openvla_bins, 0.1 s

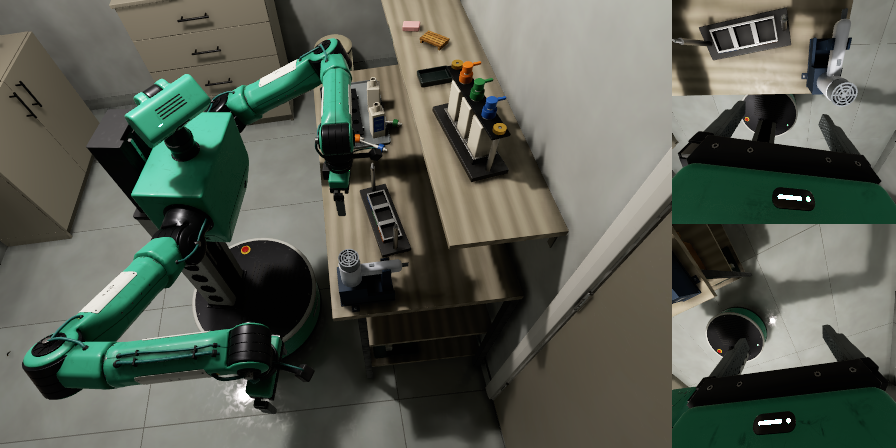R -127 331 907, 10 56 83, -11 83 -54, 110. L 22 -81 1163, 10 56 83, -11 83 -54, 110. Base. Camera 1250, -10 -56 -82

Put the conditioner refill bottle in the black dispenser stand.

128 128 128 128 128 128 255 130 122 135 128 124 122 248 128 128 128
